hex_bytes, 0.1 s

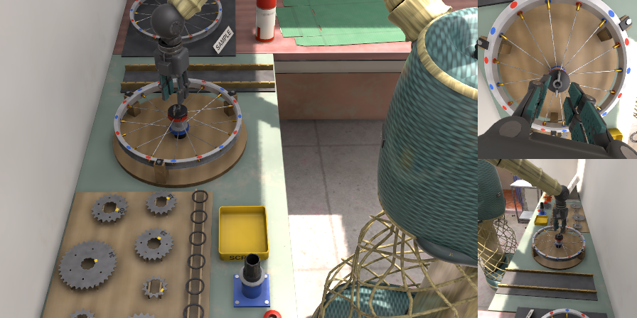R -182 951 1189, 0 100 -1, 92 0 -39, 36. Base. Camera 1130, 0 72 70, 100 0 0

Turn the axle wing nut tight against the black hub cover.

7FC7FE71F800800800A87800800800
